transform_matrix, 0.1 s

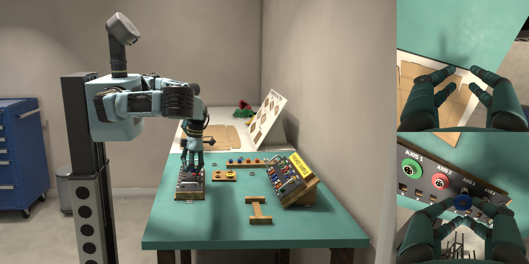R 324 -99 78, -15 -7 -99, 44 -90 0, 27, tips 18 -22 130, 19 22 131, -19 7 126, -19 -7 126. L 317 308 111, 0 0 -100, -95 -30 0, 24, tips 19 20 131, 19 -20 131, -19 -20 131, -19 19 131. Base. Camera 394 -1336 561, -3 97 -26, 100 2 -3
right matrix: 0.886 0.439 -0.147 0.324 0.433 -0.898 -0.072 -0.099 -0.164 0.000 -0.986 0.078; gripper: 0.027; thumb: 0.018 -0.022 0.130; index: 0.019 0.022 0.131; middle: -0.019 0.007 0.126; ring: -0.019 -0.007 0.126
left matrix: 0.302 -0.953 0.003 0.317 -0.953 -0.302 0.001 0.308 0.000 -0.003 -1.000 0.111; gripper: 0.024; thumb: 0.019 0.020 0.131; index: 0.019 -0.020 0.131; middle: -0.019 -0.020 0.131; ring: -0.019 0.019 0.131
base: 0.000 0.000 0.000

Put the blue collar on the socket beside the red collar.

right matrix: 0.884 0.439 -0.158 0.310 0.432 -0.898 -0.079 -0.109 -0.177 0.001 -0.984 0.074; gripper: 0.013; thumb: 0.018 -0.011 0.127; index: 0.019 0.002 0.123; middle: -0.019 0.003 0.124; ring: -0.019 -0.004 0.124
left gripper: 0.025; ring: -0.019 0.019 0.130
